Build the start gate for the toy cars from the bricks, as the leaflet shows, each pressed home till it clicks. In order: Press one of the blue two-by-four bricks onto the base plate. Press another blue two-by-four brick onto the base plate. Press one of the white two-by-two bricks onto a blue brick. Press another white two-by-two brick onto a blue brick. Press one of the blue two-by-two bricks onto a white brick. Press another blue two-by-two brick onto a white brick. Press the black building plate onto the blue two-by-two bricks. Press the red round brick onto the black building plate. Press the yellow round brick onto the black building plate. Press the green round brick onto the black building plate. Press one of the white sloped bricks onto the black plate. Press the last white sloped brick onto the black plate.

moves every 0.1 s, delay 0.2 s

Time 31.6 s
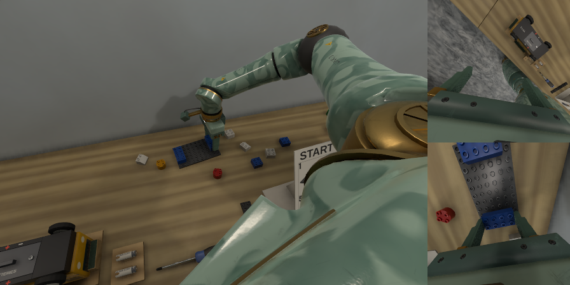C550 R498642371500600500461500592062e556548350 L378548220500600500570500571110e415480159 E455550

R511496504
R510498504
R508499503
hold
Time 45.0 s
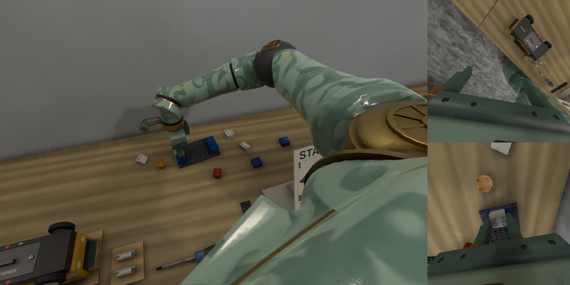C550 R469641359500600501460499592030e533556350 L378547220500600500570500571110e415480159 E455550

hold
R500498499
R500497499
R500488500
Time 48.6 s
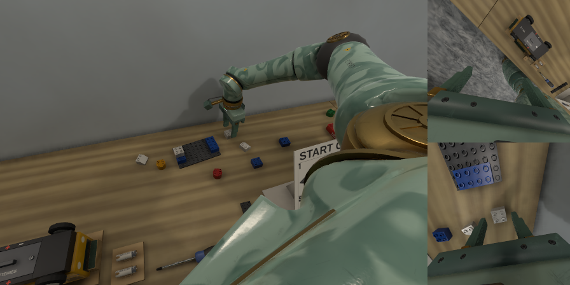C550 R515645385500600500458500591053e564552348 L378548220500600500570500571110e415480159 E455550

R500505500
hold
hold
R500499499500500500460
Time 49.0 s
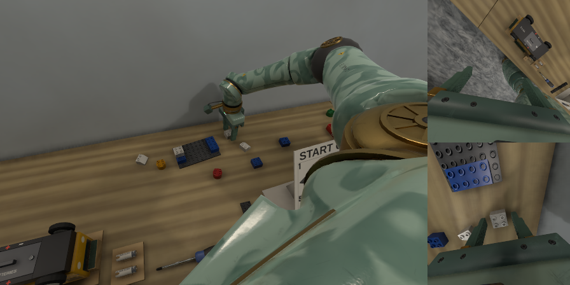C550 R515648385500600500458500591053e563554348 L378548220500600500570500571110e415480159 E455550

R500499500500500500460
R500500500500500500464
hold
hold
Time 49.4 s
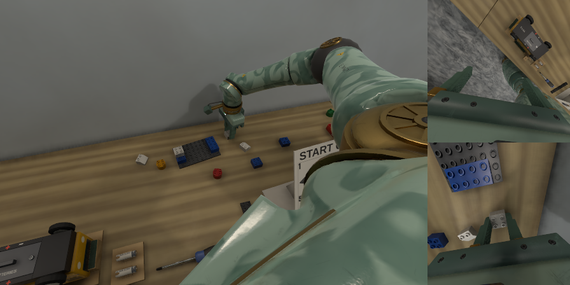C550 R515648385500600500458500591030e563553348 L378548220500600500570500571110e415480159 E455550

hold
R500487499
R500474499
R497468498
R494467494500501500500
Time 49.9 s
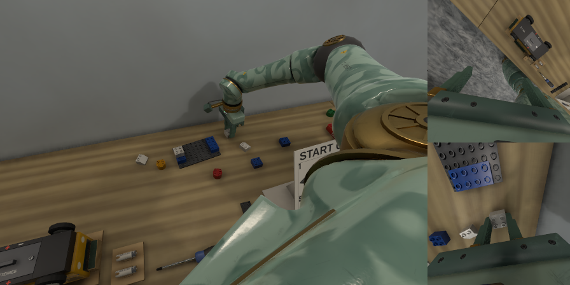C550 R515643385500600500458500591030e565551348 L378548220500600500570500571110e415480159 E455550

R488469490
R483473485500501500500
R478481481499501500500e494491503
R475488479499501500500
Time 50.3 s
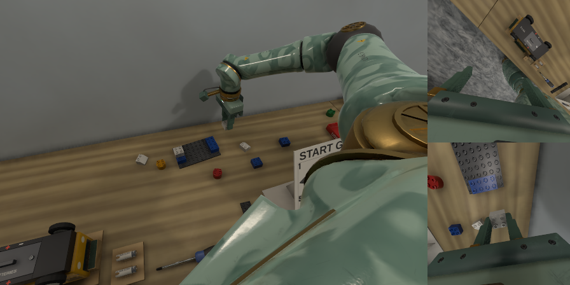C550 R510630381500600501459499591030e568546348 L378548220500600500570500571110e415480159 E455550

R476496480500501500500
R480504483
R487514488
R493520493
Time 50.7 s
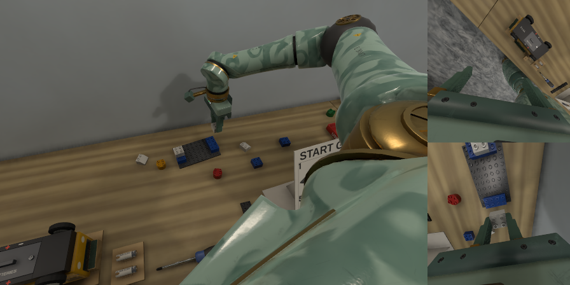C550 R500627372500600500460500592030e563545349 L378548220500600500570500571110e415480159 E455550

R498520498
R500517499
R500512500
R500507500500501500500
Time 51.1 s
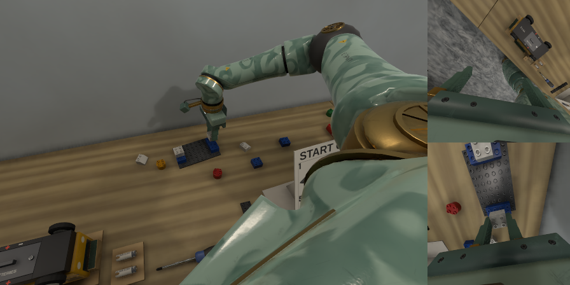C550 R498635371500600500460500592030e560548350 L378548220500600500570500571110e415480159 E455550

R501503500
R501501500
hold
hold
